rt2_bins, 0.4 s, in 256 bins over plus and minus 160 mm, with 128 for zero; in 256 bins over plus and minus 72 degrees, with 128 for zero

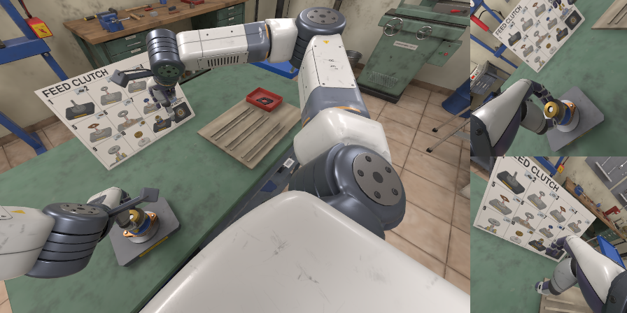R 577 -269 194, 0 0 -100, 98 -19 0, 69, tips 15 5 124, 24 89 126, 6 89 125, -10 40 66, -22 39 60. L 399 -7 112, 0 0 -100, -96 27 0, 34, tips 15 -22 124, 23 -71 125, 6 -71 125, -10 -40 66, -21 -39 59. Base. Camera 99 -58 549, 41 -47 -78, -75 -66 0

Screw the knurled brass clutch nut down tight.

0 128 128 128 128 128 128 71 128 128 128 128 128 128 128 128 128 128 128 128 128 128 128 128 128 128 129 128 131 180 129 125 127 128 130 128 128 130 128 128 128 128 128 128 128 128 128 128
